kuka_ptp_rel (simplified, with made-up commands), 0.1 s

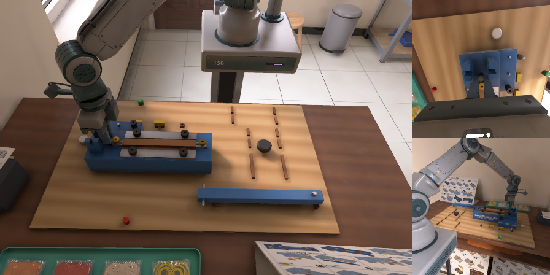R joints 18 51 -31 82 29 55 34, 537 -367 102, 0 -1 -100, -100 1 0, 10. Torso joints 530. Base. Camera 978 -125 646, -63 2 -77, 0 100 3

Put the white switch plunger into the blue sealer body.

GRIP(20.4)
